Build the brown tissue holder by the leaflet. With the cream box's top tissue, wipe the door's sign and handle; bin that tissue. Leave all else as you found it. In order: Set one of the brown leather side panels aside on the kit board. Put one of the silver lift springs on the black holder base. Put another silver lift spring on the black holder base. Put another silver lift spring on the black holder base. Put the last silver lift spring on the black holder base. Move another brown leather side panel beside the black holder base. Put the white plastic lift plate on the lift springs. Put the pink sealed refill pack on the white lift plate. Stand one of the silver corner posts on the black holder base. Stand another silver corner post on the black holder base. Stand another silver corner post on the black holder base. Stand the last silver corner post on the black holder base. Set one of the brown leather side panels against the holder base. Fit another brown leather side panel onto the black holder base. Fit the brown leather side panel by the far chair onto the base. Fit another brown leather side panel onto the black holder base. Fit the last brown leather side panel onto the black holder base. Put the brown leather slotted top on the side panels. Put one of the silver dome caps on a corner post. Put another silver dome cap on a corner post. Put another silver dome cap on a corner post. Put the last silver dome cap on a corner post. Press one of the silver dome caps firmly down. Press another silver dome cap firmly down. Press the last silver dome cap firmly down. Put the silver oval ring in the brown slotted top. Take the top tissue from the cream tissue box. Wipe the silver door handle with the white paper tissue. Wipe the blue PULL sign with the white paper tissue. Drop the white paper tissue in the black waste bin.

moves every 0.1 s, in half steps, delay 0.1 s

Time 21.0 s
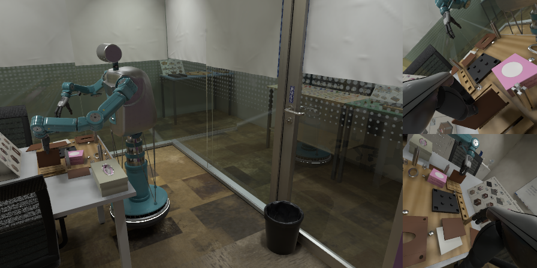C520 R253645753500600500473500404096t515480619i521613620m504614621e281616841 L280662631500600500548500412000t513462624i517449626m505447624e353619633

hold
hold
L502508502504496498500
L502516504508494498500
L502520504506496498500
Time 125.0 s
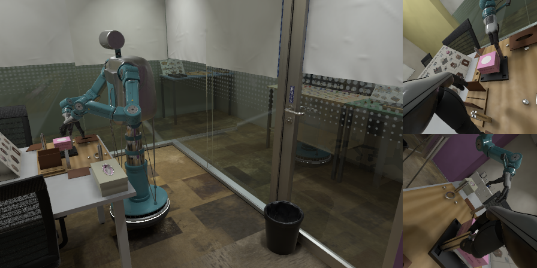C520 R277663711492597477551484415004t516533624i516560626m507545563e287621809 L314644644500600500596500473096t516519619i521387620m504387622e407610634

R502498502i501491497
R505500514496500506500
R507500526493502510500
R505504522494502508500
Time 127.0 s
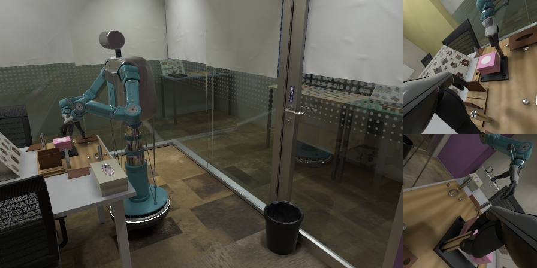C520 R277665711490599487551494414004t516533624i516559625m507546561e286620805 L314644644500600499596500473096t516519619i521387620m504387622e407610634

R502510504494500502500
R502504504484500505500
R500498502480500505500
R500492500480500503500
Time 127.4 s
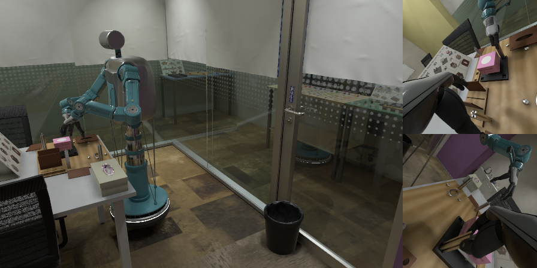C520 R277665711488597481551489415004t516533624i516559625m507545562e288621809 L314644644500600500596500473096t516519619i521387620m504387622e407610634

R498492500486500503500t502516495i503485495
R500496500t501514496i502488496
hold
hold
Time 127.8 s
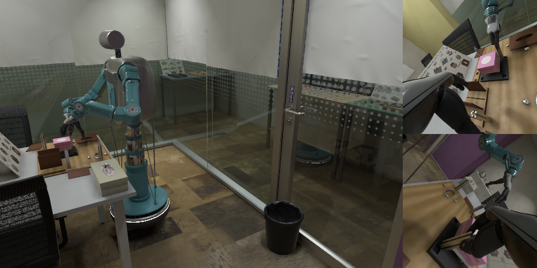C520 R277664711487595473551484416004t516533624i516560625m507545562e289621811 L314644644500600499596500473096t516519619i521387620m504387622e407610634

R505500514498502506500
R509502524497504510500
R509506520
R502506508498502502500t501509498i501492498
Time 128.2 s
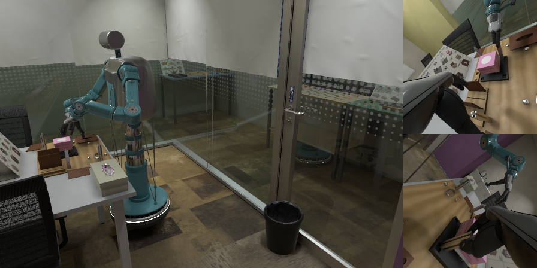C520 R278664714482594472550485415004t516533624i516560625m507545562e291621815 L314644644500600499596500473096t516519619i521387620m504387622e407610634

R500504502
R500502502
R502502504
R502504504
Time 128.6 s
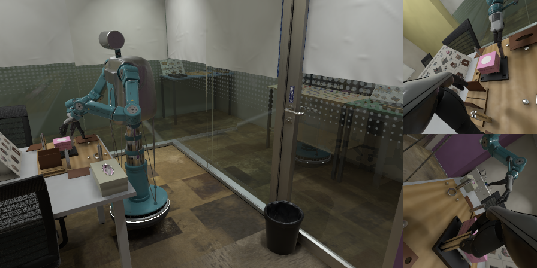C520 R278665715481594472550484415005t516533625i515560626m507545562e291622816 L314644644500600500596500473096t516519619i521387620m504387622e407610634

R500504500502500500500
R500506496506500500500
R497510490510500497500t501510497i502490497
R495512486514500495500t501512496i502488496
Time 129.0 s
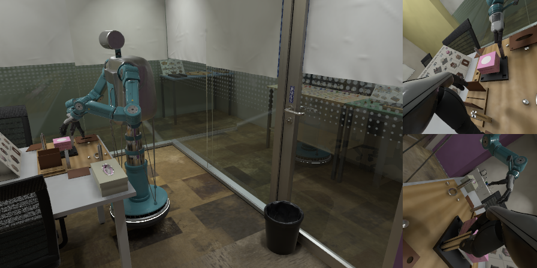C520 R278665715481595473550485414005t516533625i515560626m507545562e291622816 L314644644500600499596500473096t516519619i521387620m504387622e407610634

R493516484518500495500t501514495i502487495
R495520484518500495500t501516494i502485494
R497522490514500497500t502519494i503484494
R500522496510500497500t501521493i503483493
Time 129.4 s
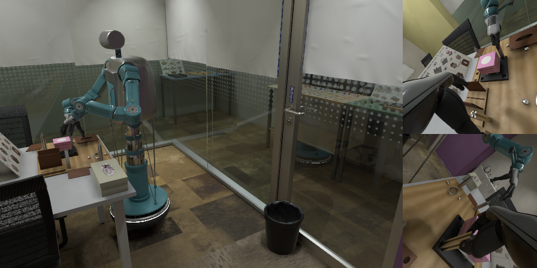C520 R277665712484597483549492413005t516532624i516558625m507546561e288621808 L314644644500600499596500473096t516519619i521387620m504387622e407610634

hold
hold
hold
R500514504494500502500
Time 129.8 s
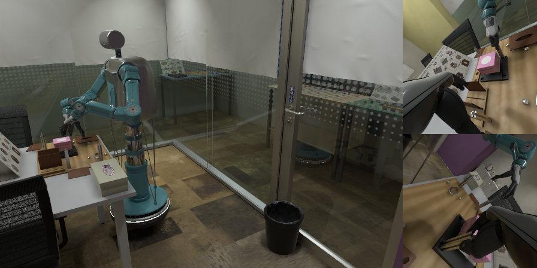C520 R277665711485598486549495413005t515532624i516558625m507546560e287621806 L314644644500600499596500473096t516519619i521387620m504387622e407610634

R500506504484500505500
R500500502480500505500e524512529
R500494500480500505500
R500492500486500505500
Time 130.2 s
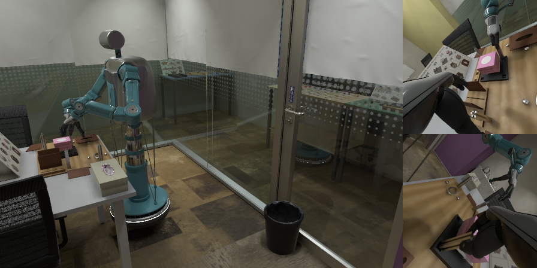C520 R277665711483596478550489414005t515532624i516558625m507545561e289622810 L314644644500600500596500473096t516519619i521387620m504387622e407610634

R500496500494500502500t501514495i502489496
R500500500
Rt501514496i502488496
R500500502
R507502514498504508500
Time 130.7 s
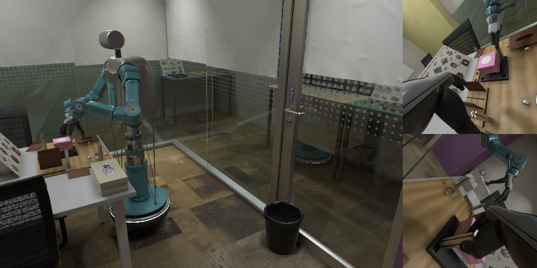C520 R277664711481594472550485415005t515532624i516559625m507545562e291623812 L314644644500600499596500473096t516519619i521387620m504387622e407610634

R511502523499508514500
R509502520
R502504508500502504500
R500506502
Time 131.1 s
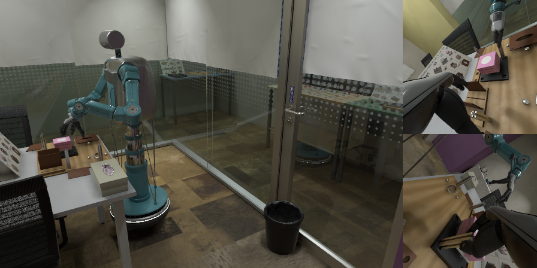C520 R279664715474593472548487413005t515532624i516559625m507545562e294623817 L314644644500600499596500473096t516519619i521387620m504387622e407610634

R502504502
R502502504
R500502504
R500504500502500500500
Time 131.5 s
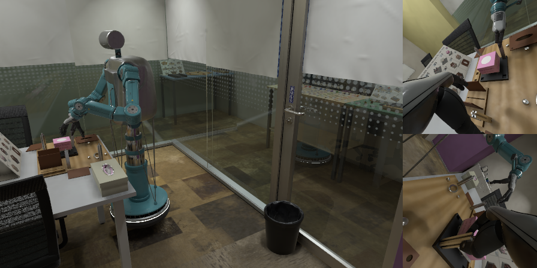C520 R279665715474593473548488413005t515532624i516559625m507545562e294623817 L314644644500600500596500473096t516519619i521387620m504387622e407610634

R500506496504500498500
R497508488510500497500
R495508484514500495500
R495508482516500495500
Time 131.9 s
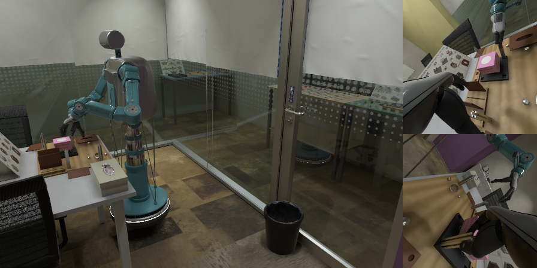C520 R278666714475594476548490413005t515532624i516559625m507545562e293623815 L314644644500600499596500473096t516519619i521387620m504387622e407610634

R495506484516500497500
R497504488512500497500
R500504492506500498500
hold
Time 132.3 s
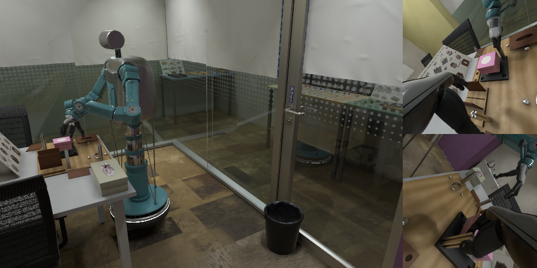C520 R278668711478596486547499412005t515532624i516559625m507545562e290623807 L314644644500600499596500473096t516519619i521387620m504387622e407610634

R500504500502500500500t501515495i502487495
Rt502517494i503485494
Rt502519493i503483493
Rt501515495i502487495
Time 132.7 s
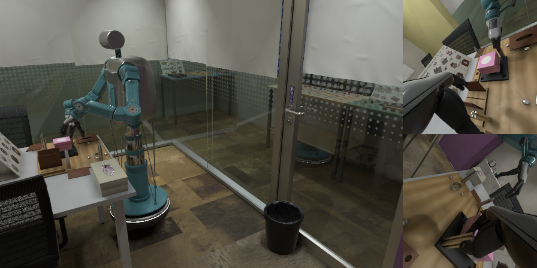C520 R278668711478597487548499412005t515532624i516558625m507545562e290623806 L314644644500600499596500473096t516519619i521387620m504387622e407610634

Rt500505499i500496499
Rt500499500i500501500
Rt500499500i500502500
Rt500498500i500502500
Rt500498500i500502500
Rt500495500i499506500m500500502
Rt500494499i499507500m500497505
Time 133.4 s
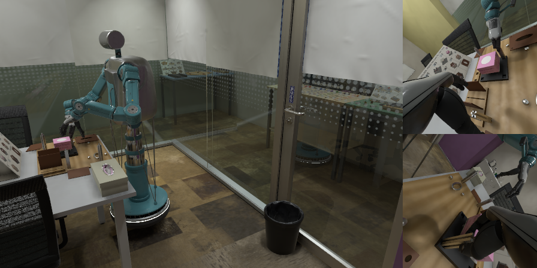C520 R278668711478597487548499412010t515528625i516562625m507545562e290623806 L314644644500600500596500473096t516519619i521387620m504387622e407610634

Rt501496500m500499507
Ri500504501m499499512
Rm499500512
Ri500501500
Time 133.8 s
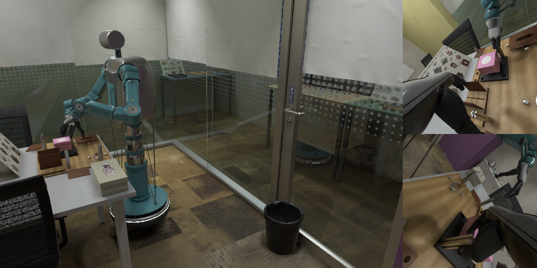C520 R278667711478597487548499412017t515524625i515569625m506543568e290623806 L314644644500600499596500473096t516519619i521387620m504387622e407610634

Rt500501500m500501510
Rm500502510
Rm500502511
Rm499503510
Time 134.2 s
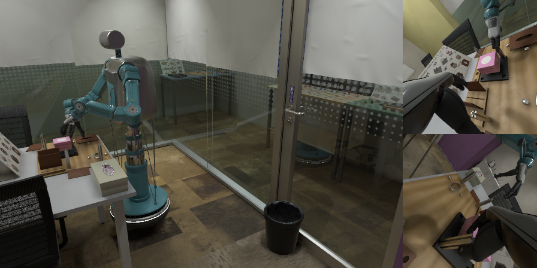C520 R278666711477596486547499412016t515524625i515570625m506542573e290623806 L314644644500600499596500473096t516519619i521387620m504387622e407610634

Rm499504510
R498500504 L508494504
R500480504 L521486509500498498500
R500460502 L543498518500494498500
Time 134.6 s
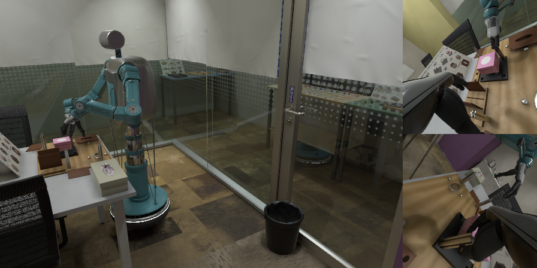C520 R278665711478597487548499412018t515524625i515570625m506544579e290623806 L315643645500600499596500473096t516519619i521387620m504387622e407610634

R498444502m500499500 L564520527500492500500
R485446525500512496500m501498493 L578536532500492500500
R467456554501528490500 L580538532502492500500e588478527
R452470577503540486500m500499494 L576538532502492500500
